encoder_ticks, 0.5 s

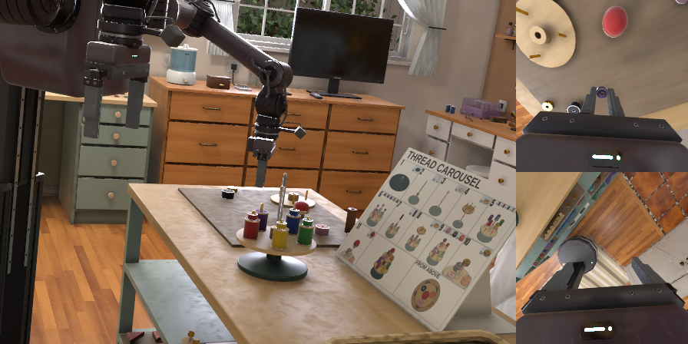R joints 6 127 -1 127 -69 32 131, 367 -353 339, -1 0 -100, 0 -100 0, 110. L joints 90 96 -113 104 -67 -7 -71, 335 509 86, -1 0 -100, 20 -98 0, 20. Torso joints 817. Base. Camera 915 -1335 542, -30 93 -22, 94 33 13
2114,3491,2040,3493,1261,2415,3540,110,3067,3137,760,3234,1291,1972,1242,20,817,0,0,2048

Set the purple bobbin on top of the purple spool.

2116,3489,2038,3495,1260,2414,3540,110,3118,2926,761,3367,1225,1951,1584,0,817,0,0,2048
